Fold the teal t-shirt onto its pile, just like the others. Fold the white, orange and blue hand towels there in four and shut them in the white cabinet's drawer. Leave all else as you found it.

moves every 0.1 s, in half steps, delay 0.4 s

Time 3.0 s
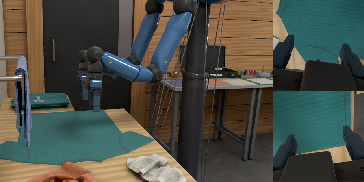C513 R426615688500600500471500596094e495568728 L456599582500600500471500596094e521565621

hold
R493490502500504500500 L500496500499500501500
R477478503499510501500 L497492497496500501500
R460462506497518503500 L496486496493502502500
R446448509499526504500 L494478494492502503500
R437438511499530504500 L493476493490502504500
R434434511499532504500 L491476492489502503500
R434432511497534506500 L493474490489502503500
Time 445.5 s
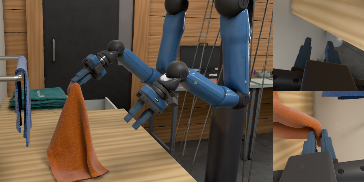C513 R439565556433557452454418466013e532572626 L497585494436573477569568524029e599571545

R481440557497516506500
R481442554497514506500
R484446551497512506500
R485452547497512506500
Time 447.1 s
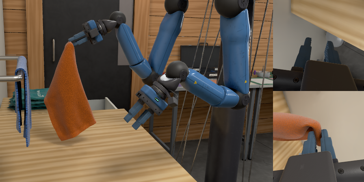C513 R428529588416545470457411485013e519569625 L497585494436573477569568524029e599571545

hold
hold
hold
hold
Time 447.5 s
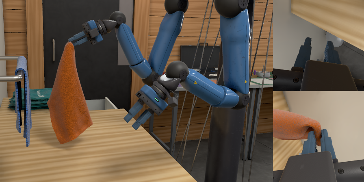C513 R428530588416545470457411485013e519569625 L497585494436573477569568524029e599571545

hold
hold
hold
hold
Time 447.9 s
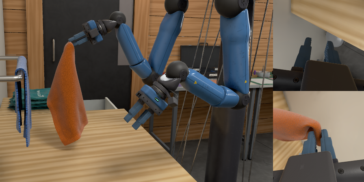C513 R428530588416545470457411485013e519569625 L497585494436573477569568524029e599571545

hold
hold
hold
hold
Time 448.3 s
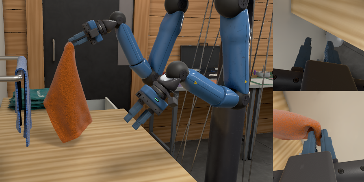C513 R428530588416545470457411485013e519569625 L497585494436573477569568524029e599571545

hold
hold
hold
hold
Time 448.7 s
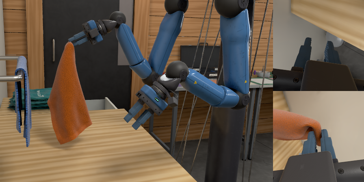C513 R428530588416545470457411485013e519569625 L497585494436573477569568524029e599571545

hold
hold
hold
hold
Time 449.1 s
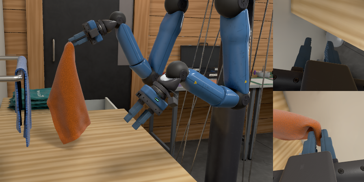C513 R428530588416545470457411485013e519569625 L497585494436573477569568524029e599571545

hold
hold
hold
hold
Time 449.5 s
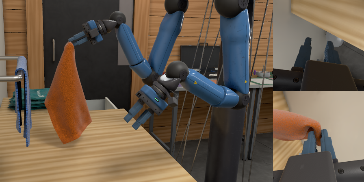C513 R428530588416545470457411485013e519569625 L497585494436573477569568524029e599571545

hold
hold
hold
hold
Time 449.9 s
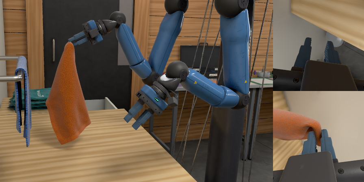C513 R428530588416545470457411485013e519569625 L497585494436573477569568524029e599571545

hold
hold
hold
hold
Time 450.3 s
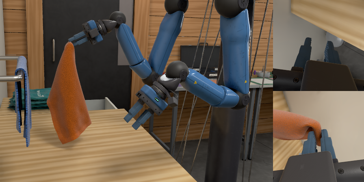C513 R428530588416545470457411485013e519569625 L497585494436573477569568524029e599571545

hold
hold
hold
hold
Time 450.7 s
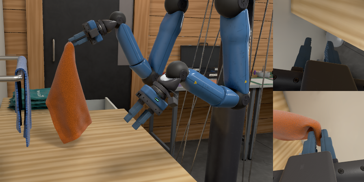C513 R428530588416545470457411485013e519569625 L497585494436573477569568524029e599571545

hold
hold
hold
hold
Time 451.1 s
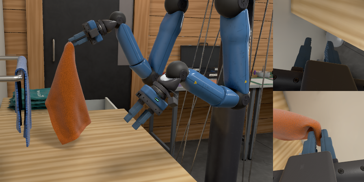C513 R428530588416545470457411485013e519569625 L497585494436573477569568524029e599571545

B500498500
B500492500
B499483500
B499474500
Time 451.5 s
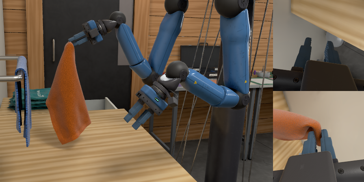C513 R428530588416545470457411485013e519569625 L497585494436573477569568524029e599571545

B499467500
B499461500
B498455499
B498451499
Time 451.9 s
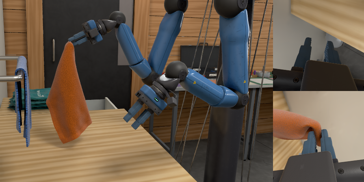C513 R427529592416545470457411485013e517569631 L496585497436573478569568525029e597571552

B498449500
B498446500
B498445500
B498445500
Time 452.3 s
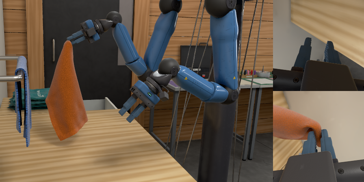C513 R421530611416545470457411485013e511569650 L490585516436573478569568524029e591571570

B498446500
B499448500
B499453500
B498458499
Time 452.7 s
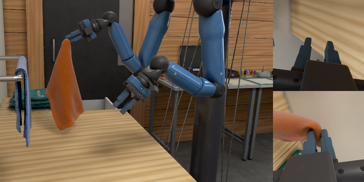C513 R415529631416545470457411485013e506569667 L484585536436573478569568524029e586571588

B498463499
B499469500
B500476500
B500484500
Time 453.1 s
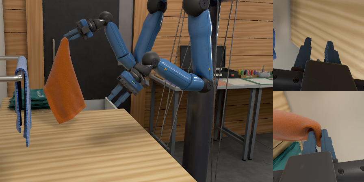C513 R407530656416545470457411485013e497569694 L476585561436573477569568524029e577571614

B500492500
hold
hold
hold
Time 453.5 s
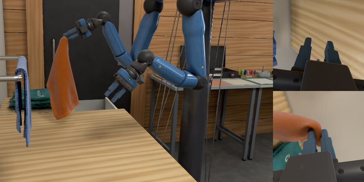C513 R403530668416545470457411485013e494569703 L472585573436573477569568524029e574571623

hold
hold
hold
hold
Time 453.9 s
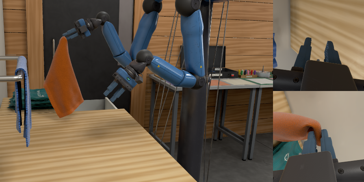C513 R403530668416545470457411485013e494569705 L472585574436573478569568524029e574571625

hold
hold
hold
hold
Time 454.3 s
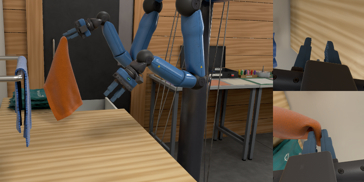C513 R403530669416545470457411485013e494569705 L471585575436573477569568524029e574571625

hold
hold
hold
hold
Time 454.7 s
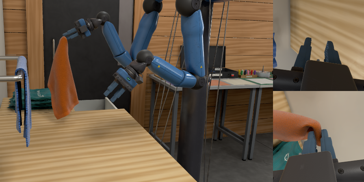C513 R403529669416545470457411485013e494569705 L472585574436573478569568524029e574571625

hold
hold
hold
hold
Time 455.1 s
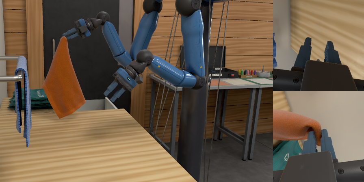C513 R403530669416545470457411485013e494569705 L472585574436573478569568524029e574571625

hold
hold
hold
hold
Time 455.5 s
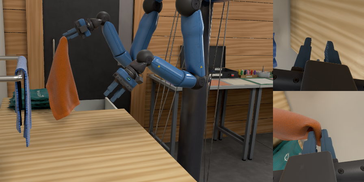C513 R403530669416545470457411485013e494569705 L472585574436573478569568524029e574571625

hold
hold
hold
hold
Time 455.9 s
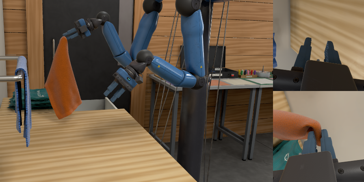C513 R403530669416545470457411485013e494569705 L472585574436573478569568524029e574571625

hold
R501498499504498501500 L499502507504498501540
R503498494507496504500 L496506516509496503500
R503498491511494505500 L493510521513492504500
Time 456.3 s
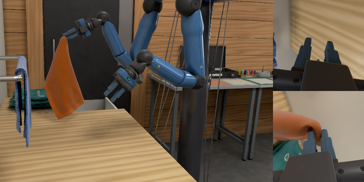C513 R403530669416545470457411485013e494569705 L472585574436573478569568524029e574571625

R503498489516492507500 L492512526517490505500
R505496486519490510500 L491514533520490508500
R504496484520488511500 L488516536523488508500
R504496484523488511500 L488518538524486507500
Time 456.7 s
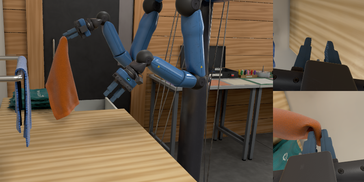C513 R403529668416545470459411481013e494569704 L471586576435573479568568529029e575570625

R505498483523488511500 L486518540526486508500
R505498483523488511500 L486518540524488510500
R505496483523486511500 L486516540524488510500
R505496483523486511500 L486516540526486508500
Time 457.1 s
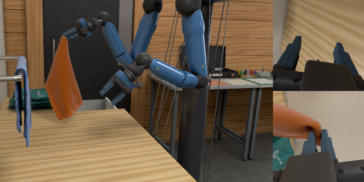C513 R404529665415543470467412467013e495569704 L469589583433573484562566543069e577570625

R505496483523488511500 L486518540526486508500
R505496483523488511500 L488518538524486510500
R504496484523488511500 L489516540524488510500
R505498483521488510500 L486516540526488508500
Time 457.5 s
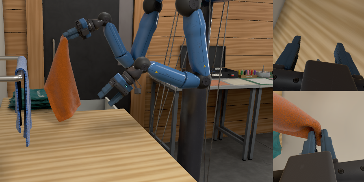C513 R405528661414541469480418446013e496569702 L465593593429570491550559563069e581569623

R505498483523488511500 L486516540526486508500
R504496484523488511500 L486516540524486510500
R505496483523486511500 L488516538523488508500
R505496483523486511500 L488516538526488508500
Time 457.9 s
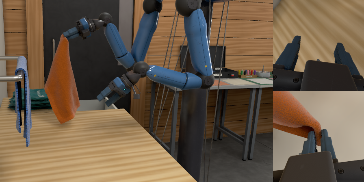C513 R406528657414540468492428431013e496569701 L462597601425566497539548578069e584568621

R505498483523488511500 L485516538526486508500
R505498483523488511500 L485516538524486510500
R505498483521488510500 L486516540524488510500
R504496484521488510500 L488516538524488507500
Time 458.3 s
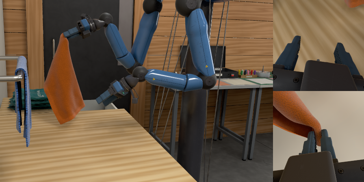C513 R407527654414538467505442419013e497569700 L459601610421562501528534590069e585568617

R505496486521488510500 L488514536524486507500
R505498486519490510500 L489512531521488507500
R504498487516492510500 L491510527518492507500
R503498491513492507500 L493508521514494505500
